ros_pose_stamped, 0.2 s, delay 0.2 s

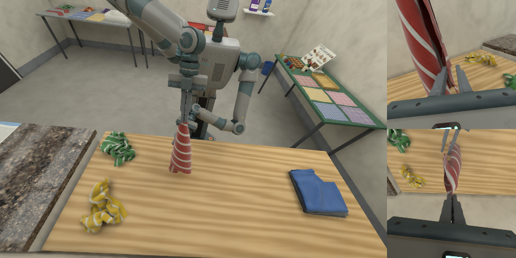R 628 -129 1342, 37 1 -93, 8 100 4, 3. L 559 -168 1045, 91 -33 -26, -34 -94 0, 25. Base. Camera 1011 -113 1752, -63 4 -77, -6 99 11
right_pose: {position: {x: 0.6277, y: -0.1294, z: 1.3422}, orientation: {x: 0.045, y: 0.981, z: 0.012, w: 0.190}}
right_gripper: {position: 0.0028}
left_pose: {position: {x: 0.5588, y: -0.1678, z: 1.0445}, orientation: {x: 0.781, y: -0.138, z: 0.600, w: 0.106}}
left_gripper: {position: 0.0252}
base: {forward: 0.0000, left: 0.0000, turn_left: 0.000}

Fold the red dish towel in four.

right_pose: {position: {x: 0.6277, y: -0.1294, z: 1.3424}, orientation: {x: 0.045, y: 0.981, z: 0.011, w: 0.190}}
right_gripper: {position: 0.0058}
left_pose: {position: {x: 0.5623, y: -0.1687, z: 1.0442}, orientation: {x: 0.780, y: -0.138, z: 0.602, w: 0.107}}
base: {forward: -0.0001, left: 0.0000, turn_left: 0.000}
